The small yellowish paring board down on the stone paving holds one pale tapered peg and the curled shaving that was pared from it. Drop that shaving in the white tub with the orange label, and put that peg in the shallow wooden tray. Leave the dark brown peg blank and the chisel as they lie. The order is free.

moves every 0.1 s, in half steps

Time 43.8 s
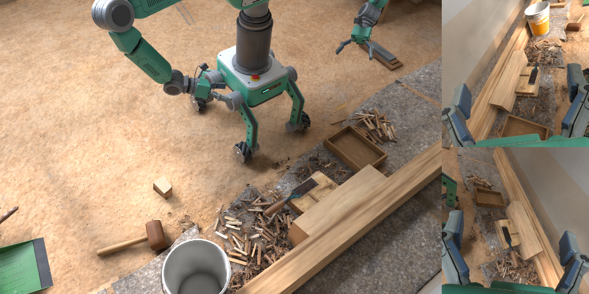C551 R503757522595531505516467407116e414665514 L633752570461537416413515547116e687662651

R500496502 L500498502
B499500498
B498501491
B496503482
B494504472
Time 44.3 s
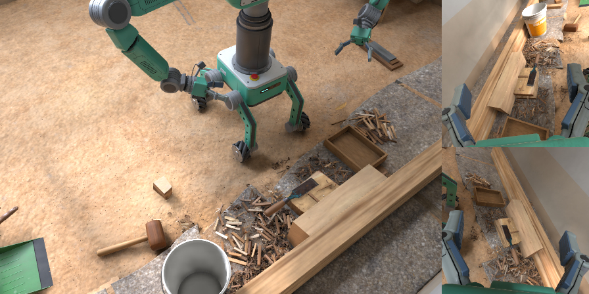C551 R499757524595531502512467406116e411665518 L631752568458537417415515550116e687662647

B491505463
B490506455
B488508448
B487509440
B485510434
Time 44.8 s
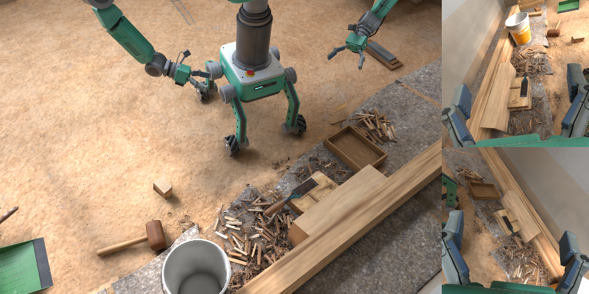C551 R482757540594531484495467406116e395665547 L619752558443537427426515565116e689662627

B484511428
B483511424
B482512421
B482512418
B482512417
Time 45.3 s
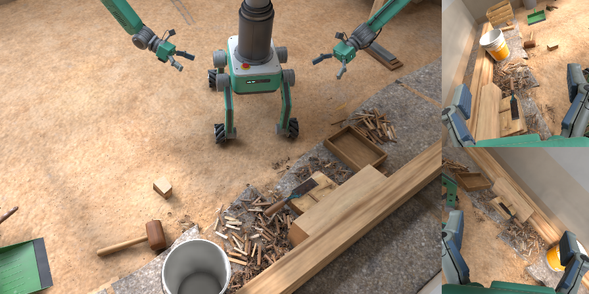C551 R461757569585531457468467411116e380664601 L597752547424537446448515584116e685662594

B482512417
B481513418
B482513419
B483512422
B484511426
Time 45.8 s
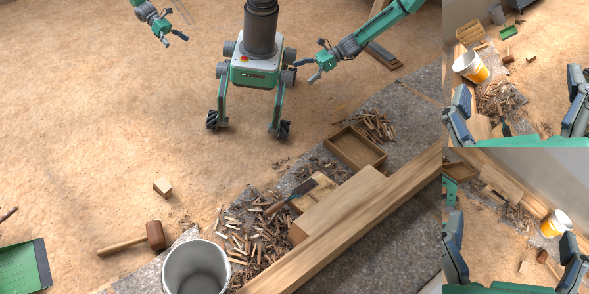C551 R449757605569531434443467425116e381665659 L573752543412537471475515596116e671662562

B484510431
B485509437
B487508443
B489507451
B491506459
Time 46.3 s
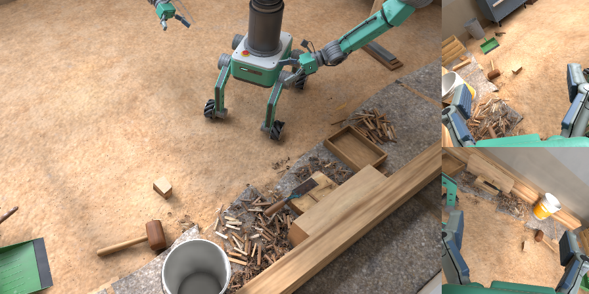C551 R447757631553531421428467439116e393665701 L555752545408537490496515599116e654662541

B493504468
B495503477
B497502486
B501502493
B510506488
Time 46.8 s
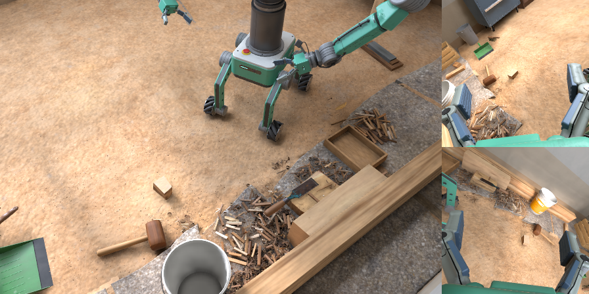C551 R448757639548531418424467444116e400665715 L550752546407537496502515599116e647662535

B522513474
R502498498 B535521458
B544526448
B548528443
B546526445
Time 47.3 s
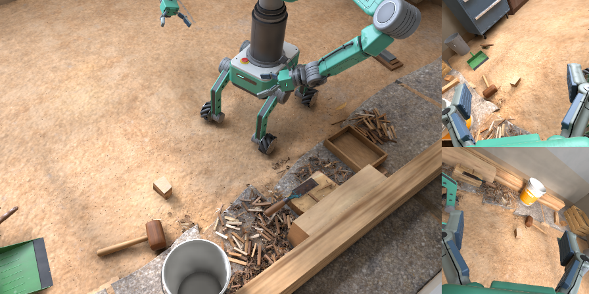C551 R446757633535531412417467455116e410665716 L533752526408537510517515597116e626662501

B539522453
B528515466
B513507483
hold
hold
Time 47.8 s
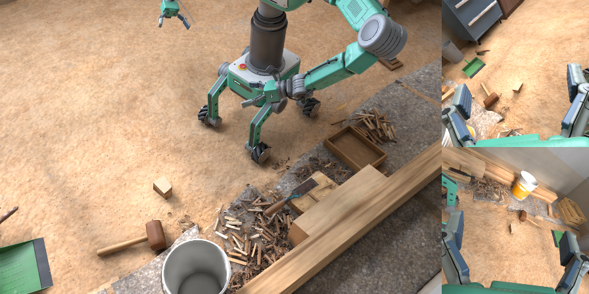C551 R444757631526531408413467464116e416665716 L519752515409537520527515595116e609662480

hold
hold
hold
hold
hold
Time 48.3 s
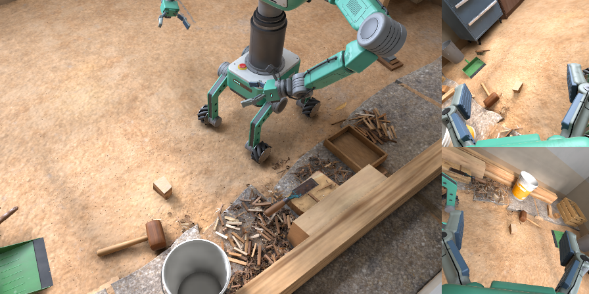C551 R444757631526531408413467464116e416665716 L519752515409537520527515595116e610662480

hold
hold
R502500500 L502500500
R502512500e500516500 L502512500e498514500
R502528500e500532498 L502530500e498532500
R502542500e500546500 L502544500e498546500
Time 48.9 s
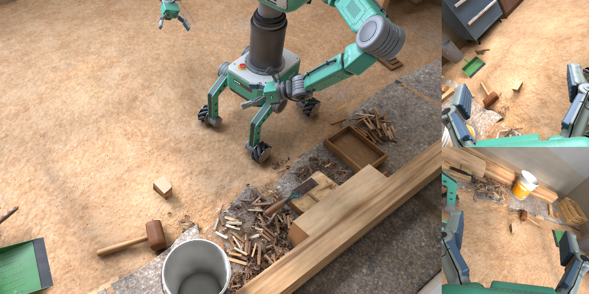C551 R444759631526531409413467464116e416668717 L519754515409537520527515595116e609665480

R502546500e502552502 L500546500e498550500
R502544502e500548502 L500544500e498548500
R500534500e498536494 L502536500e502540500
R500518500e498520494 L502518502e504522500
hold
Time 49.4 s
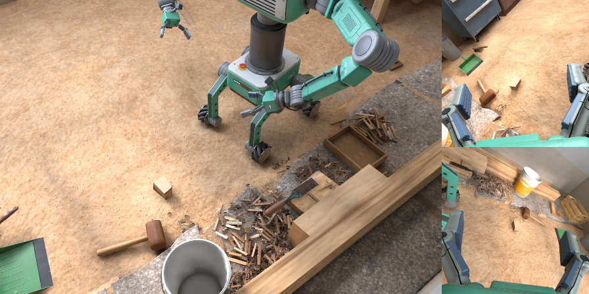C551 R444771631526531408413467464116e416679716 L519766515409537520527515595116e610676480

R502496500
L502500500
hold
hold
hold
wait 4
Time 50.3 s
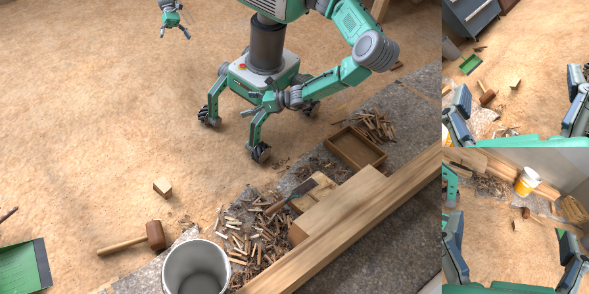C551 R444771631526531408413467464116e416679716 L519766515409537520527515595116e610676480

L504500498500500498496
L516510496500494486500
L530524494502488472490
L542536492504484466500
L550544488506480468492
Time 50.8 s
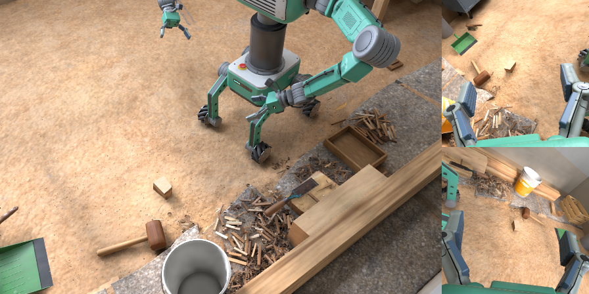C551 R444771631526531408413467464116e416679716 L525771514415551514522510597106e609672480

L556550487508478470500
L560552487510480470491
L562554487516480472500
L562554487522482474491e516514500
L562554489528484478500e542528502
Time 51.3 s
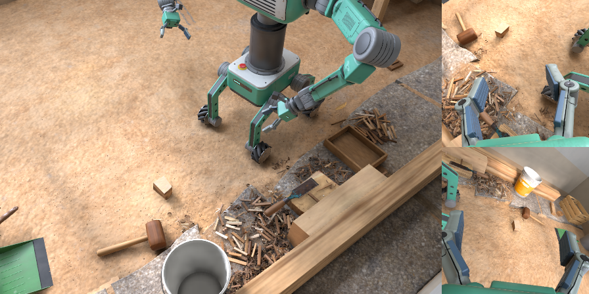C551 R444771631526531408413467464116e416679716 L542787510431572509503490599079e610673480

L554548491528488482490
L542536492522492488500
L530522494516496494500
L520516500514498498500
L520516498512498498500
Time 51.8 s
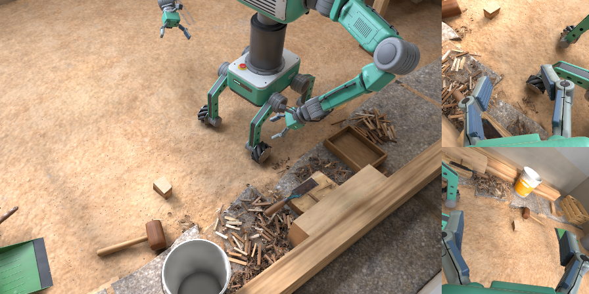C551 R444771631526531408413467464116e416679716 L550795509436574519496472596069e629684484

L516518500510496496500
L520516496510496496486
L526518492510496498500
L542522488510496500500
L536524492512496502500
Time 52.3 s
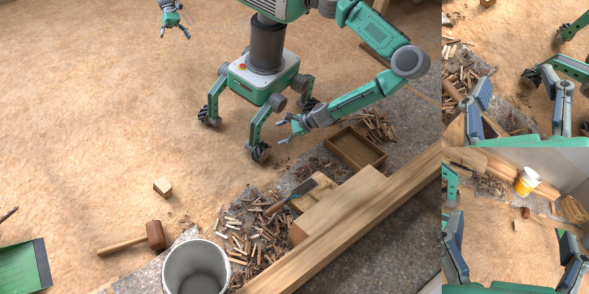C551 R444771631526531408413467464116e416679716 L557801507437574523492465593069e648698494

L532526492512494502500
L534528492510494502485
L542536492506492504500
L550546490500490508500e510522512
L556552489494488508489e510520512
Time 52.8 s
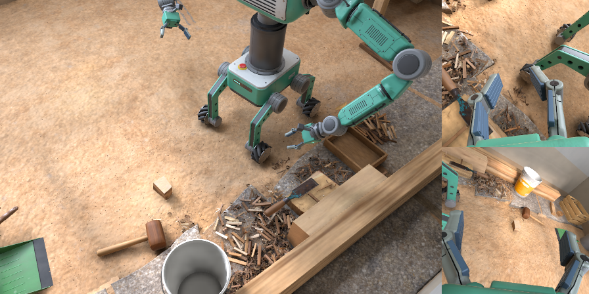C551 R444771631526531408413467464116e416679716 L569812505432570523487458590037e653703498

L552550484486488508500e512522514
L552548486482488508500e514526518
L550548486480486508491e512530518
L554554485474484508500
L558562483470480506497
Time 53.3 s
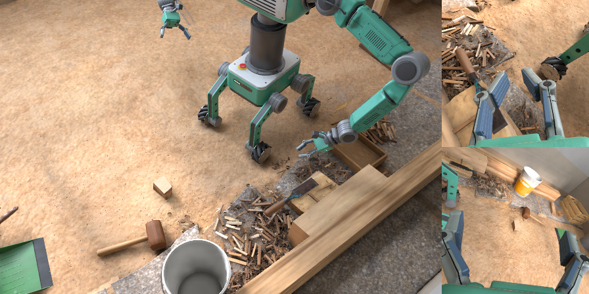C551 R444771631526531409413467464116e416679716 L583826501426567501478473594018e656711503

L564568479470478502500
L566572477470474500500
L568576477472474498500
L568582477476474496500
L564582477482476496500
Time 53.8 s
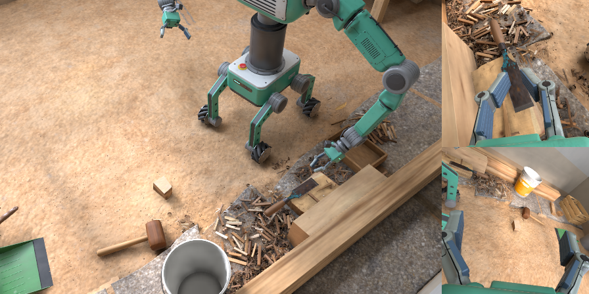C551 R444771631526531409413467464116e416679716 L601847494430564469457496590018e656727510

L560580479488478496500
L554572481494486496500
L544562484498492498500
L534548486
L522534490
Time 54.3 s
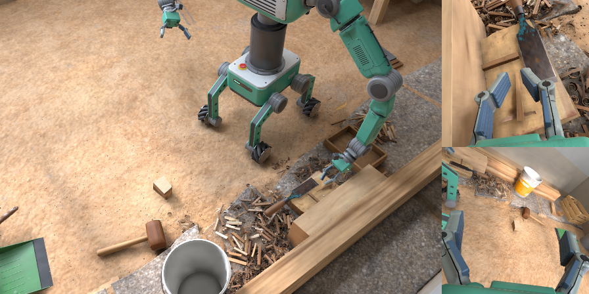C551 R444771631526531409413467464116e416679716 L613864490434564460449500586018e649744518

L510516494
hold
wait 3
L502498500
L502496500
L502496500
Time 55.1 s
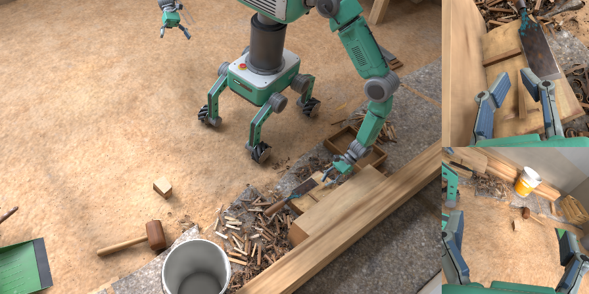C551 R444771631526531408413467464116e416679716 L614865489434564460449500586018e647746520

hold
hold
L500500500
L498514500
L496528498
L494534498
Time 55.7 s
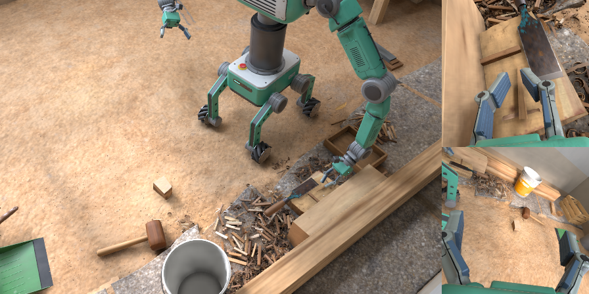C551 R444771631526531408413467464116e416679716 L614868489434564461449500586018e645750521

L496532498500500498500
L498528500
L498520498
L498512498
L500504500500500500500
